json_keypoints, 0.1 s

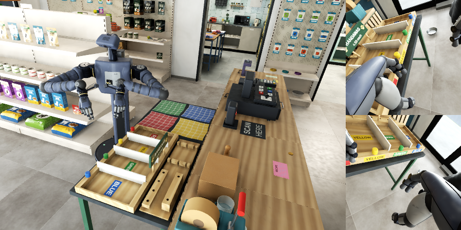R 501 -77 154, -5 19 -98, 97 24 0, 56, tips 14 11 124, 24 82 125, 6 82 125, -10 40 66, -21 39 60. L 464 82 151, 4 -19 -98, -97 -23 1, 55, tips 15 -12 125, 24 -82 125, 6 -82 126, -10 -40 66, -21 -39 60. Base. Camera 1855 401 929, -87 5 -49, 3 100 5
{"right": {"points": [506.6, -100.5, 271.3, 464.1, -86.5, 153.6, 537.9, -68.3, 153.7], "thumb": [14.5, 11.0, 124.4], "index": [23.6, 81.9, 125.4], "middle": [6.1, 82.1, 125.0], "ring": [-10.0, 39.9, 65.8], "little": [-21.0, 38.7, 60.0]}, "left": {"points": [459.4, 104.7, 269.2, 427.1, 73.0, 151.8, 500.6, 90.2, 151.2], "thumb": [15.0, -11.7, 124.6], "index": [23.9, -82.3, 125.3], "middle": [6.3, -82.2, 125.7], "ring": [-9.7, -39.9, 65.7], "little": [-21.1, -39.5, 59.6]}, "base": [0.0, 0.0, 0.000]}

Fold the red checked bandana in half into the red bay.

{"right": {"points": [506.7, -99.7, 271.0, 464.2, -85.7, 153.3, 538.1, -67.5, 153.4], "thumb": [14.5, 10.8, 124.4], "index": [23.6, 82.1, 125.4], "ring": [-10.1, 40.0, 65.2], "little": [-20.7, 38.6, 59.9]}, "left": {"points": [459.3, 104.8, 269.2, 427.1, 73.1, 151.8, 500.4, 90.2, 151.2], "thumb": [15.0, -11.5, 124.6], "index": [23.8, -81.9, 126.1], "ring": [-9.7, -39.8, 65.6], "little": [-20.9, -39.5, 59.4]}, "base": [0.0, 0.0, 0.112]}
